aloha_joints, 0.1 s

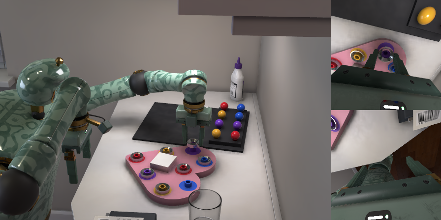R joints 155 48 -81 123 -91 133 -145, 369 -184 160, 0 0 -100, 0 -100 0, 110. L joints 126 22 -82 70 -134 136 80, 650 146 62, 0 2 -100, 99 -13 0, 43. Torso joints 100. Base. Camera 713 -1133 808, -11 89 -44, 99 12 -1
[2.206, 0.389, -1.440, 1.215, -2.337, 2.371, 1.403, 0.39, 2.710, 0.832, -1.411, 2.148, -1.592, 2.326, -2.522, 1.00, 0.100, 0.000, 0.000, 0.000]

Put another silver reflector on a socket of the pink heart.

[2.177, 0.399, -1.428, 1.239, -2.340, 2.352, 1.428, 0.37, 2.710, 0.833, -1.411, 2.148, -1.592, 2.327, -2.523, 1.00, 0.100, 0.000, 0.000, 0.000]
